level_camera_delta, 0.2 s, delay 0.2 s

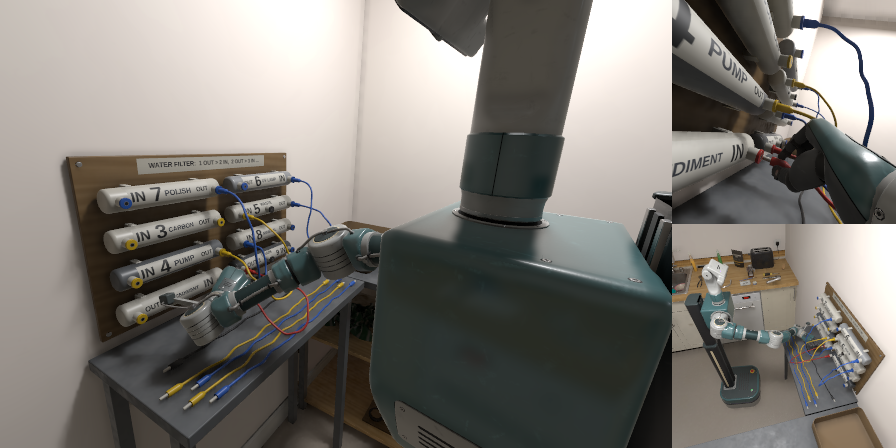R -278 410 791, -14 54 83, 29 -78 56, 2, tips 16 34 125, 16 58 126, 7 45 63, -10 43 56, -22 42 51. Base. Camera 505, 1 27 96, 100 -5 0

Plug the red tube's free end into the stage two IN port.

R496500502500500500499t499510497i501490497m500500501r500500500l500500500 B500500500
